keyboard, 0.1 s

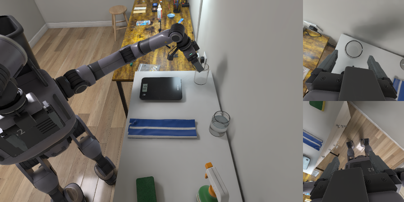R -345 439 279, 0 100 0, -74 0 -67, 94. L 193 587 758, 53 85 7, 13 0 -99, 94. Camera 1666, -5 75 66, 100 6 0

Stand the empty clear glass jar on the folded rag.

L> d4 f11
